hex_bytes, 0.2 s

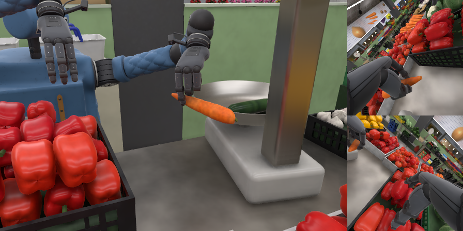R -266 168 710, 0 100 0, 39 0 -92, 96, tips 17 -13 122, 29 106 124, 6 107 125, -18 107 121. L 35 240 712, 4 99 -14, 31 12 94, 6, tips 18 -29 123, 24 -58 125, 6 -45 64, -14 -43 56. Camera 517, 0 37 93, 100 0 0

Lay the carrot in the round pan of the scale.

7FF7FC7FE800800800000800800800800800800800800800800800800789A116EA7CF7EC663FFF800800800800800800800800800800800800
